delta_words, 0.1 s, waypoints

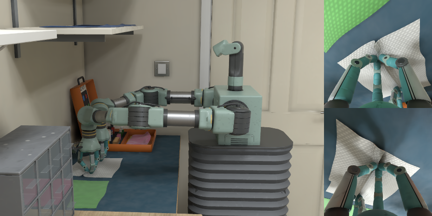R -288 628 1808, -2 100 0, 99 2 -11, 3, tips 0 -11 147, 7 5 146, -6 5 146. L -307 628 1652, -1 100 0, -99 -1 11, 3, tips 0 11 147, 6 -6 146, -7 -6 147. Base. Camera 643, 0 21 98, 100 0 0

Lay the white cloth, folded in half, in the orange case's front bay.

R right 4 down 3 near 1 tipright 1 close 2t500514494i499498499m501498499 L right 3 down 4 tipright 1 close 3t500487494i499503499m501503499 B500500500
